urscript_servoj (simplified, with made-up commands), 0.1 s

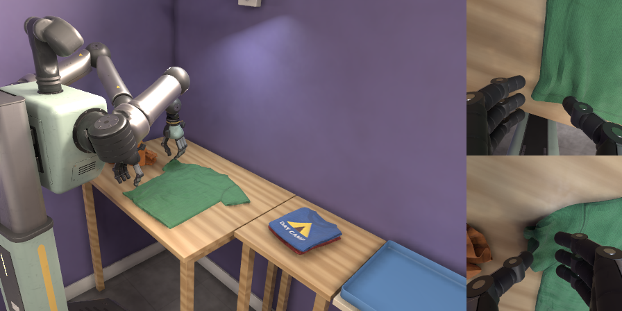R joints 108 -7 -129 66 -58 32 -117, 608 25 71, 1 -1 -100, 23 -97 1, 25, tips 0 -22 145, 23 21 147, 0 21 146, -23 21 147. L joints 112 4 -113 127 -62 6 -57, 324 4 63, 0 3 -100, 6 -100 -3, 45, tips 0 32 145, 23 -31 147, 0 -31 146, -23 -31 146. Torso joints 675. Base. Camera -514 -985 788, 77 47 -43, 55 -84 6
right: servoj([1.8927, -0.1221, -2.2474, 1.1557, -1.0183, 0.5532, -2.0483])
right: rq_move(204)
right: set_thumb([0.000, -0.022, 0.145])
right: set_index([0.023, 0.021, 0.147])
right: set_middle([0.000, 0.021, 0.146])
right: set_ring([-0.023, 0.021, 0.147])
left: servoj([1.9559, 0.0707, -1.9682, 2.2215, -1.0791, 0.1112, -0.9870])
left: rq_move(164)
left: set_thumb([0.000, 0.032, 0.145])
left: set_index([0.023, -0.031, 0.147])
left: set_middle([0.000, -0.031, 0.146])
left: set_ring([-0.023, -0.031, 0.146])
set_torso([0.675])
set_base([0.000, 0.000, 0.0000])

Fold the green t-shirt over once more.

right: servoj([1.8864, -0.1378, -2.2518, 1.1363, -1.0280, 0.5579, -2.0355])
right: rq_move(208)
right: set_thumb([0.000, -0.020, 0.145])
right: set_index([0.023, 0.019, 0.147])
right: set_ring([-0.023, 0.020, 0.147])
left: servoj([1.9319, 0.0946, -1.9542, 2.2260, -1.0956, 0.0998, -0.7163])
left: rq_move(177)
left: set_thumb([0.000, 0.027, 0.145])
left: set_index([0.023, -0.026, 0.147])
left: set_middle([0.000, -0.026, 0.146])
left: set_ring([-0.023, -0.026, 0.147])
